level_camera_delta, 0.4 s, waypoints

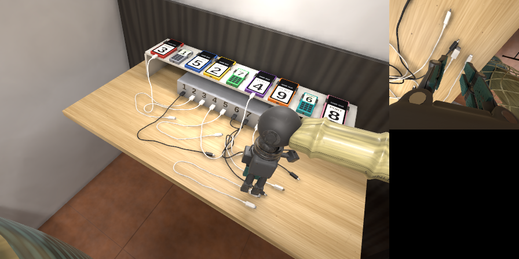R 196 554 319, 0 100 0, -27 0 -96, 40. Camera 1427, 4 73 68, 100 -6 0

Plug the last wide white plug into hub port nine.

R499502499500500500500
